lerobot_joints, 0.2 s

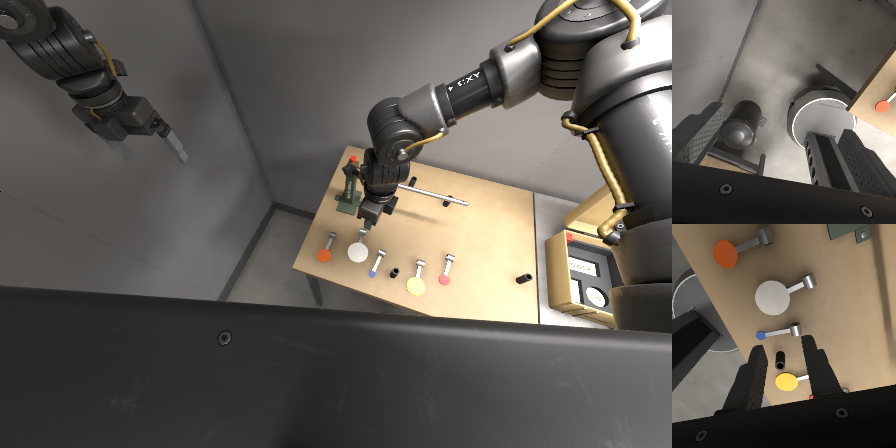R joints 101 3 -126 109 -54 -1 -55, 439 -67 213, 1 0 -100, 92 -40 1, 34. L joints -40 135 27 113 -56 21 146, 465 416 389, 0 0 -100, 0 -100 0, 110. Torso joints 919. Camera 115 5 776, 47 3 -88, 7 -100 0
{"right_j1.pos": 100.7, "right_j2.pos": 3.3, "right_j3.pos": -125.6, "right_j4.pos": 108.5, "right_j5.pos": -53.7, "right_j6.pos": -0.5, "right_j7.pos": -54.6, "right_grip.pos": 31, "left_j1.pos": -40.2, "left_j2.pos": 135.0, "left_j3.pos": 27.1, "left_j4.pos": 113.4, "left_j5.pos": -56.3, "left_j6.pos": 21.4, "left_j7.pos": 145.9, "left_grip.pos": 100, "t1.pos": 918.7}

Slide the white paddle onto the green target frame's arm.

{"right_j1.pos": 95.7, "right_j2.pos": 3.0, "right_j3.pos": -125.3, "right_j4.pos": 103.5, "right_j5.pos": -54.8, "right_j6.pos": -2.4, "right_j7.pos": -41.3, "right_grip.pos": 31, "left_j1.pos": -40.2, "left_j2.pos": 135.0, "left_j3.pos": 27.1, "left_j4.pos": 113.4, "left_j5.pos": -56.3, "left_j6.pos": 21.4, "left_j7.pos": 145.9, "left_grip.pos": 100, "t1.pos": 918.7}
